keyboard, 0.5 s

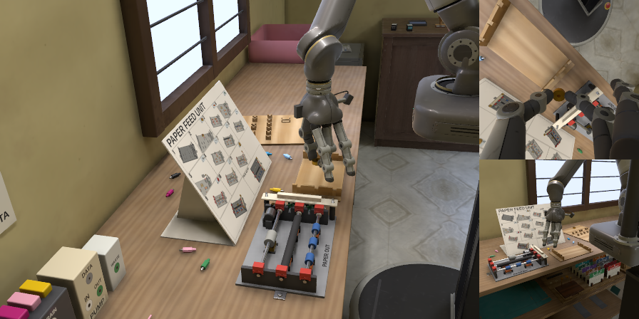R 170 557 1064, 0 100 -1, 41 -1 -91, 20, tips 0 -23 176, 30 101 173, 0 21 178, -30 100 173. Base. Camera 686, -3 46 89, 100 6 0

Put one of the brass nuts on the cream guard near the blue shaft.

> d21 f19 s95 q5 x15
